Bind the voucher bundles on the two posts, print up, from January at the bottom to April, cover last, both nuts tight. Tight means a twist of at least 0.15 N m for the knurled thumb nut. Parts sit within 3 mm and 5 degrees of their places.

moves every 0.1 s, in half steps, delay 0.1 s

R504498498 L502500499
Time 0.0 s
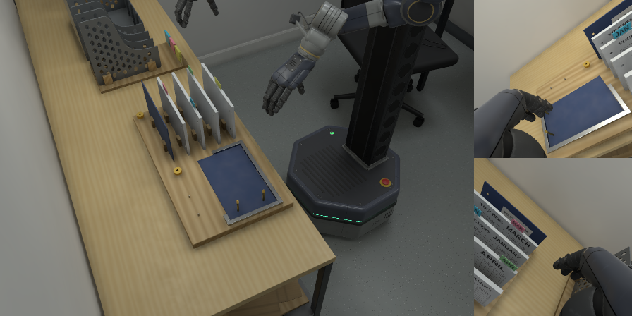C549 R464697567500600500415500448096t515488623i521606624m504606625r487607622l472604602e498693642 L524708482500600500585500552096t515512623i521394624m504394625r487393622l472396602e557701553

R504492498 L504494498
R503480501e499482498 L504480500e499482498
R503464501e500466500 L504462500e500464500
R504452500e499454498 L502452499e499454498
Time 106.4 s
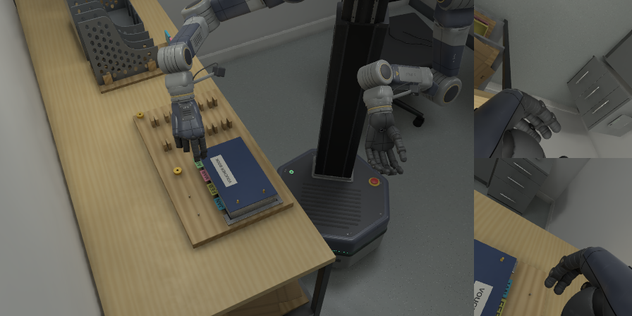C549 R467720447500600500523500403035t515522624i523572625m506571625r490540567l479539560e467685547 L592717428516498401506400503030t515476624i521431626m504431625r487430622l472428609e642725508

hold
hold
hold
R493508510500492500500
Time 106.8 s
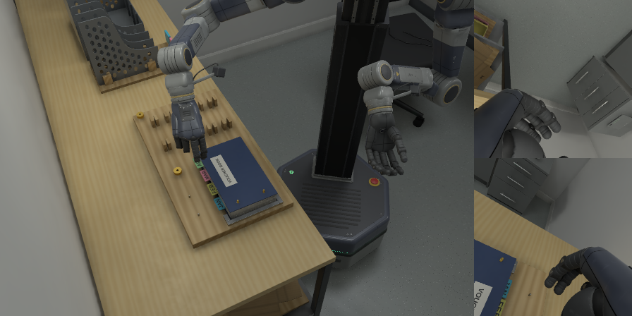C549 R466720448500600500523500403035t515522624i523572625m506571625r490540567l479539560e467685547 L592717429516498401506400503030t515476624i521431626m504431625r487430622l472428609e642725509

R484520518500484500500
R471532529500474500500
R464540537500468500500
R460544541500464500500
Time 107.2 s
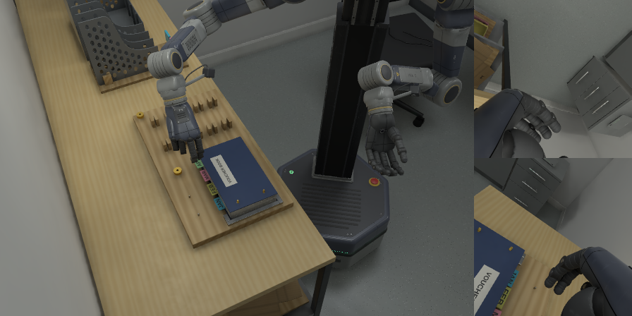C549 R460727453500600500540500408035t515522624i523572625m506571625r490540567l479539560e468687549 L592717429516498401506400503030t515476624i521431626m504431625r487430622l472428609e642725508

R459546544500464500500
R460546541501462502500
R461546540501462502500
R461550540500464500500e492492477
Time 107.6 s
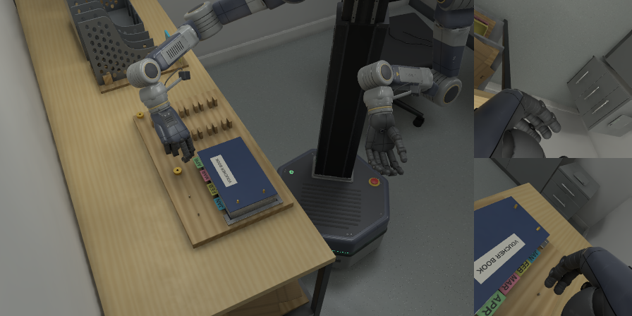C549 R451737462500600500564500423035t515522624i523572625m506571625r490540567l479539560e468688546 L592717429516498401506400503030t515476624i521431626m504431625r487430622l472428609e642725509

R464556537498468501500e493494475
R478554524499478503500
R492548511501490502500
R500528504
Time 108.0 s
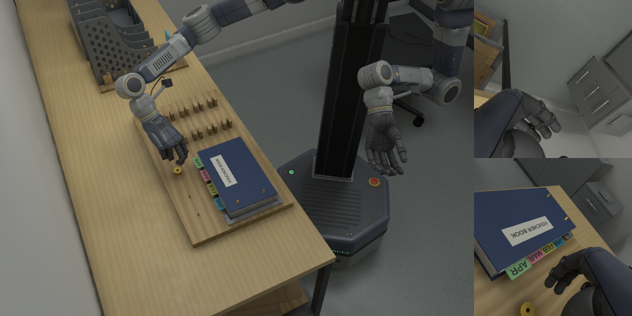C549 R445749467500600500576500435035t515522624i523572625m506571625r490540567l479539560e468688542 L592717429516498401506400503030t515476624i521431626m504431625r487430622l472428609e642725509

hold
hold
hold
R503514501
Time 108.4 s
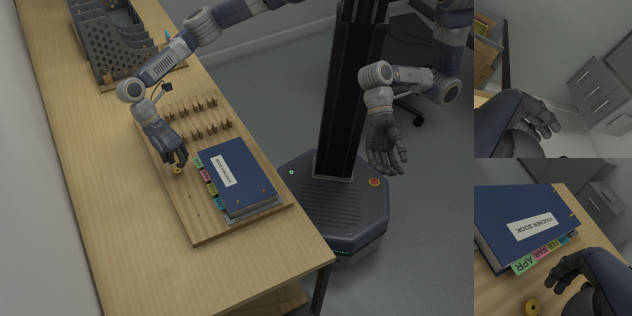C549 R445750467500600500576500435035t515522624i523572625m506571625r490540567l479539560e468689541 L592717429516498401506400503030t515476624i521431626m504431625r487430622l472428609e642725509

R502530499
R502538499
R503540501t500504500i500497500m500497500
R504538503t500511500i500489500m500489500
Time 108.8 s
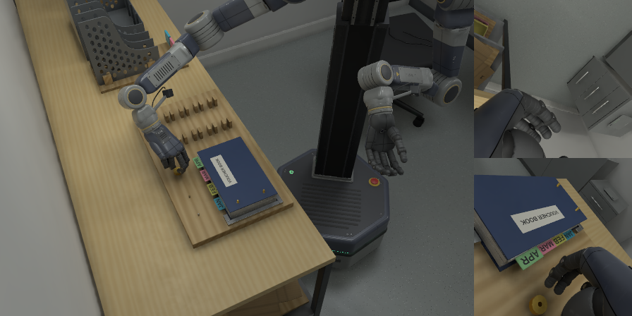C549 R445758467500600500576500435034t515523624i523571625m506571625r490540567l479539560e470691539 L592717429516498401506400503030t515476624i521431626m504431625r487430622l472428609e642725509

R501530502t500511500i500489500
R501516502t500502500i500499500m500499500r500500499l500500499
R503504501t501505498i500500499m500500499r500500498l500500498
Rt501511496i499498498m500498498r500500497l501500497
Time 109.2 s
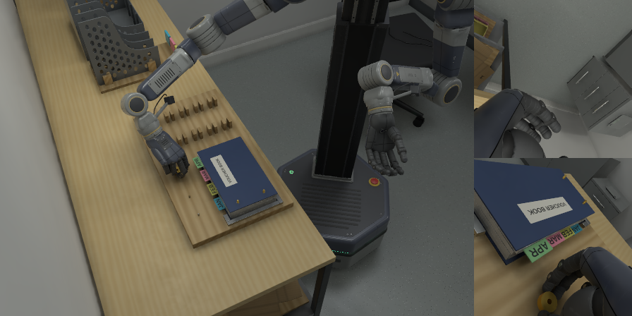C549 R445763467500600500576500435021t515529624i524565625m506565625r490540566l478539559e471693537 L592717429516498401506400503030t515476624i521431626m504431625r487430622l472428609e642725509

Rt501512497i499495499m500495498r500500497
Ri499494499m500494498r500500497l501501497
Rr500500497
Rt501510497i499493498m500493498r500500497l501500498
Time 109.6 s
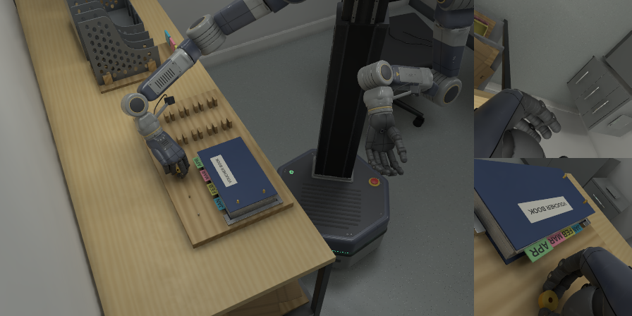C549 R445763467500600500576500435018t515532624i523564625m506564624r490540562l479540556e471693537 L592717429516498401506400503030t515476624i521431626m504431625r487430622l472428609e642725509

Rt501511497r500500497l500500498
R501494502l500500498
R503478501r500501497l500500498e493488508
R503456501500498500500
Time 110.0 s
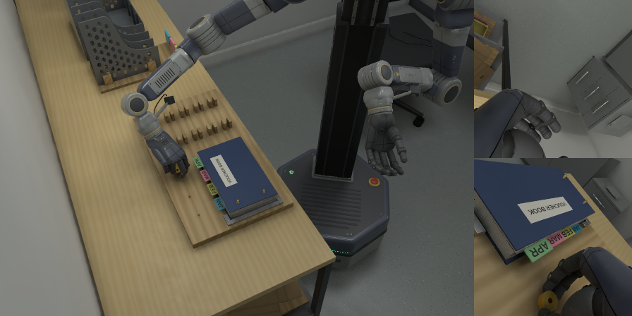C549 R445761467500600500576500435017t515531624i523564625m506563625r490540559l479540553e470692538 L592717429516498401506400503030t515476624i521431626m504431625r487430622l472428609e642725509

R503434501500488500500l500501498
R508422498500478500500
R528434480500474500500t500512497r499501499
R552454460500474500500
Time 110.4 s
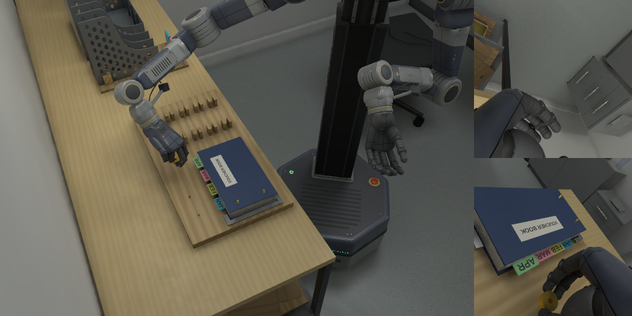C549 R448747465500600500584500445017t515531624i523564625m506563625r490541557l479541551e467687538 L592717429516498401506400503030t515476624i521431626m504431625r487430622l472428609e642725509

R569474446500476500500e495490465
R578490439500480500500r500502499l500501499e499496461
R581498438500482500500e505504454
R581500438500482500500e509504447
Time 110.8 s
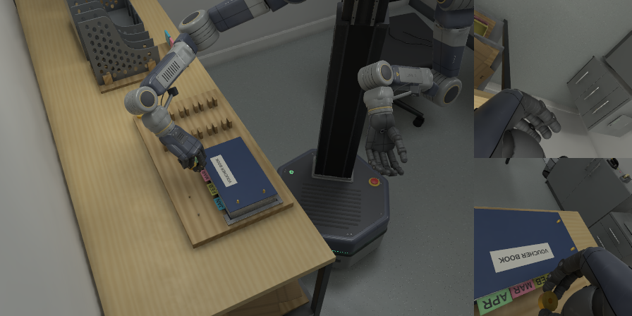C549 R463744452499600500592501460017t515531624i523564625m506563625r490543556l478542551e467686529 L592717429516498401506400503030t515476624i521431626m504431625r487430622l472428609e642725508

R581500438499482498500e511502442
R580498436499484498500e513500439
R580498436498484501500e514498436
R578498439498482501500e518494434
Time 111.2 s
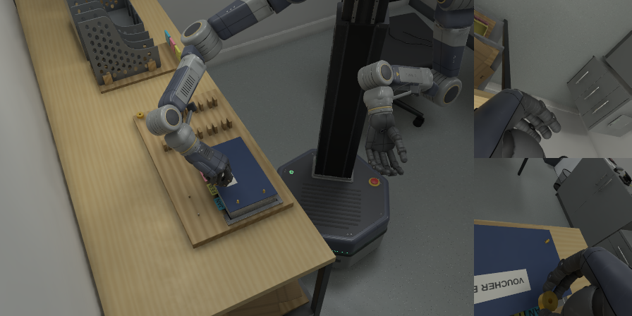C549 R481744438500600500596500472017t515531624i523564625m506563625r490543556l478542550e470686516 L592717429516498401506400503030t515476624i521431626m504431625r487430622l472428609e642725509

R562506453500480500500
R541514470500480500500
R520518486498480501500
R506516499497484499500
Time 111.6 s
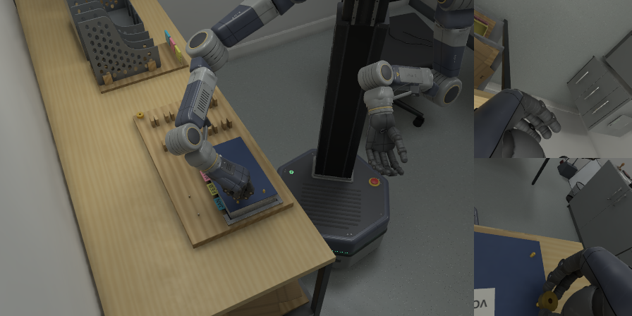C549 R491747431499600500599501487017t515531624i523564625m506563625r490543556l478542550e474685505 L592717429516498401506400503030t515476624i521431626m504431625r487430622l472428609e642725509

R502510504499490498500
R502502504500496500500
hold
hold
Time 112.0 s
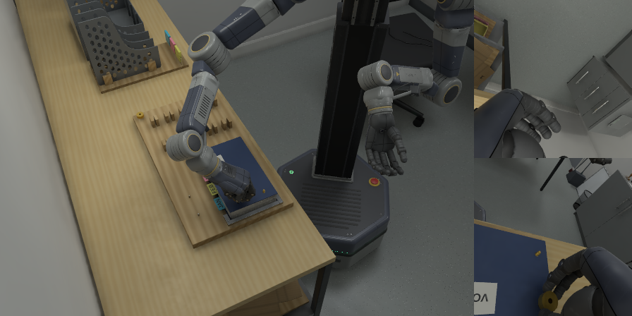C549 R491749431500600500600500492017t515531624i523564625m506563625r490543556l478542550e475685504 L592717429516498401506400503030t515476624i521431626m504431625r487430622l472428609e642725509

R503498501
Re507510497
Re518524496
Re522530496
Rt502512497e523530493
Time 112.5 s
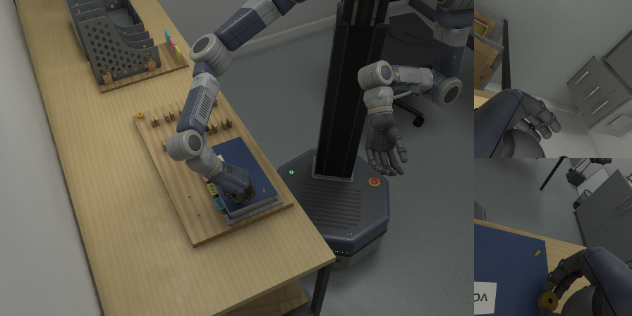C549 R491749431500600500600500491017t515531624i523564625m506563625r490543556l478542550e478690504 L592717429516498401506400503030t515476624i521431626m504431625r487430622l472428609e642725509

Re525528493
R503498501e524526491
Re526524490
Re523518492
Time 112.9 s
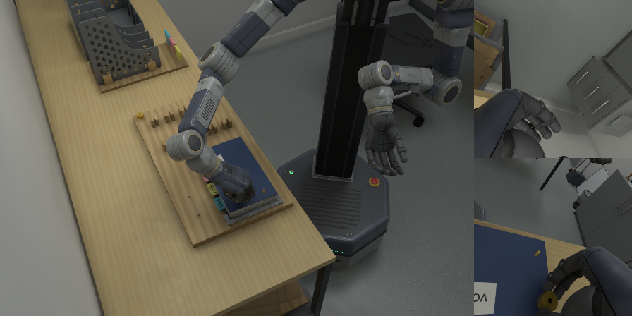C549 R491749431500600500600500491017t515531624i523564625m506563625r490543556l478542550e483696502 L592717429516498401506400503030t515476624i521431626m504431625r487430622l472428609e642725508

hold
R501498502
hold
hold
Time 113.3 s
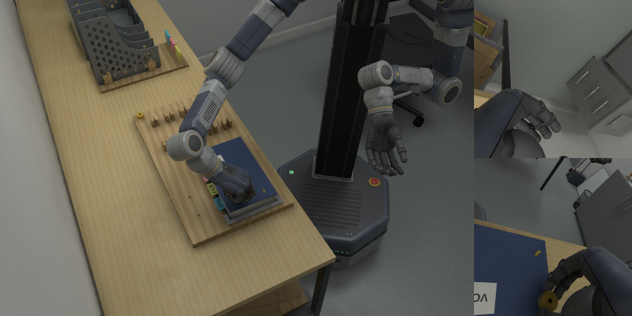C549 R490749431500600500600500491017t515531624i523564625m506563625r490543556l478542550e484697502 L592717429516498401506400503030t515476624i521431626m504431625r487430622l472428609e642725509

R504502500
R504506498
R504508498
R503508501
R503508501
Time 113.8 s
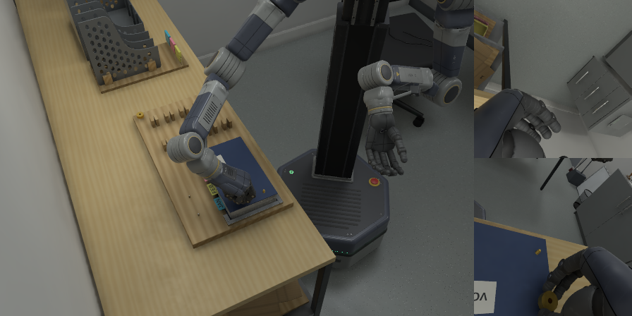C549 R491750430500600500600500491017t515531624i523564625m506563625r490543556l478542550e485697501 L592717429516498401506400503030t515476624i521431626m504431625r487430622l472428609e642725509

R503506501
R503502501
hold
hold
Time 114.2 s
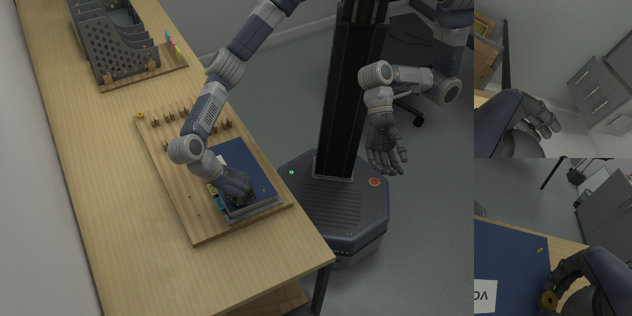C549 R491751430500600500600500492017t516531624i523564625m506563625r490543556l478542550e485697501 L592717429516498401506400503030t515476624i521431626m504431625r487430622l472428609e642725509

R502502504503546501500
R502502504503592501500t500512496
R502502504500612500500
R502502504498614501500
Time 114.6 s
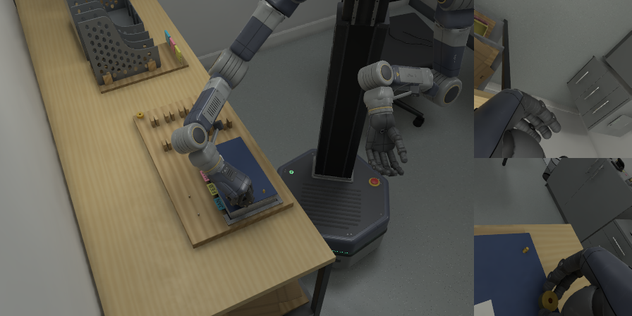C549 R491751431500600501581501442017t514531624i523564625m506563625r490543556l478542550e489708515 L592717429516498401506400503030t515476624i521431626m504431625r487430622l472428609e642725509

R502502504498612501500
R501500502500612500500
R501500502500612500500
R501500502499610503500
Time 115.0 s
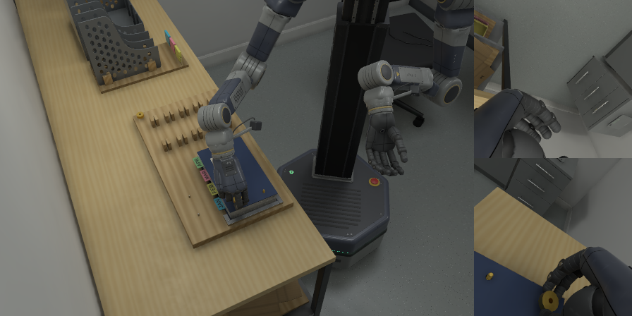C549 R491751431500600501512501401017t514531624i523564625m506563625r490543556l478542550e505720527 L592717429516498401506400503030t515476624i521431626m504431625r487430622l472428609e642725508

R501500502499608503500
R501500502498606501500e562516486
R499500503501606502500e547508469
R500500504501608502500
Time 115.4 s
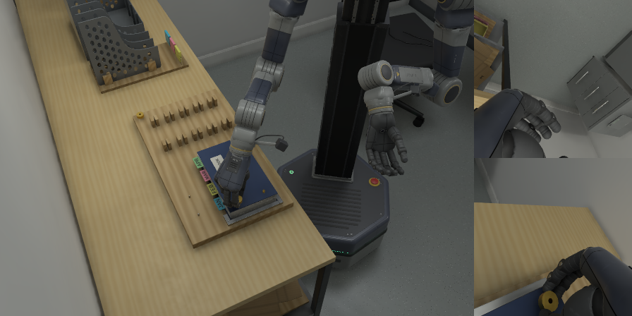C549 R491751431501600501438501422017t514531624i524564625m506563625r490543556l478542550e518724525 L592717429516498401506400503030t515476624i521431626m504431625r487430622l472428609e642725508

R499500503501610502500t503512497
R499500503499610503500t502511497i499495499m500495498
R499500503499612503500t501505499i500498500m500498500
R499500503501608502500t499500500i500501500m500501500
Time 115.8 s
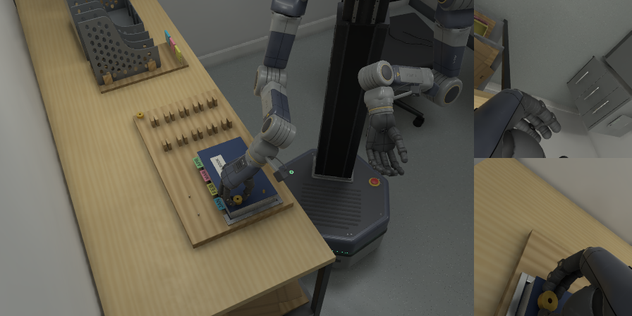C549 R491752431500600500400500493018t515531624i524564625m506563625r490543556l478542550e517719509 L592717429516498401507400503030t515476624i521431626m504431625r487430622l472428609e642725509

R499500503500546500500t499499500i500502500m500502500
R499500503499456498500t500498500i500503500m500504500
R498500505499404498500t500497500i500504500m500504500
R501498506500390500500i500502500
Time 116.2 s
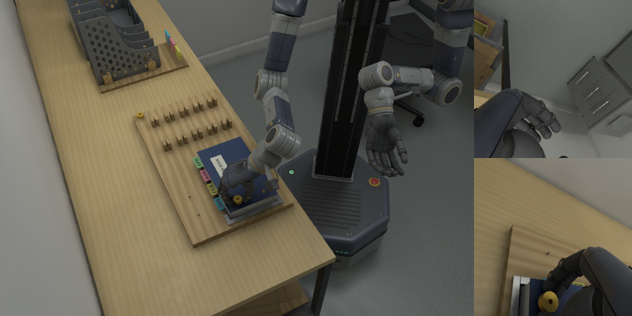C549 R491752431500600501402500481025t514527624i524567625m506567625r490543556l478542550e517720513 L592717429516498401507400503030t515476624i521431626m504431625r487430622l472428609e642725509

R501498502500388500500t500498500m500502500e507522581
R502498499500390500500t500498500i500501500r500499502l500499503
R500496500497394499500t501498500m500501500r500498506e496508544
R500496500497398499500r500499504l501498506
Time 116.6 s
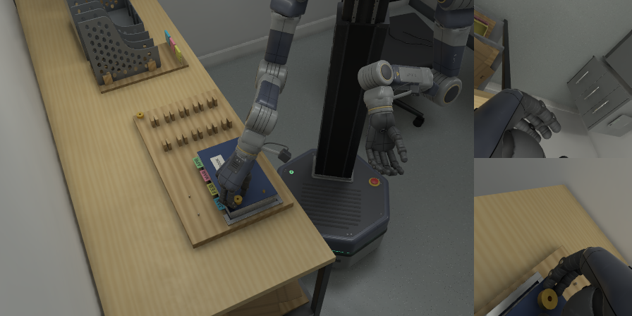C549 R491752431500600502447502415029t514525624i524569625m506569625r490542558l478541553e518724526 L592717429516498401506400503030t515476624i521431626m504431625r487430622l472428609e642725508

R500496500497398499500m500501500l501499503
R500498500499396498500t500499500r500498504
R498498501499394498500l500500502
R498498501499390498500i500501500
